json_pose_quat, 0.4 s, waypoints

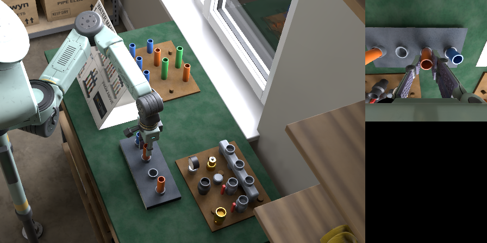R 564 -111 835, 0 0 -100, 2 100 0, 24. Base. Camera 121 -1113 2431, 30 53 -79, 91 -40 8
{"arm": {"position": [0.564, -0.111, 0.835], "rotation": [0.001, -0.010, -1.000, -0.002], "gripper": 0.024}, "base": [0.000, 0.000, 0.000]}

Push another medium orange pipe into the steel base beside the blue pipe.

{"arm": {"rotation": [0.002, -0.010, -1.000, 0.000], "gripper": 0.038}}
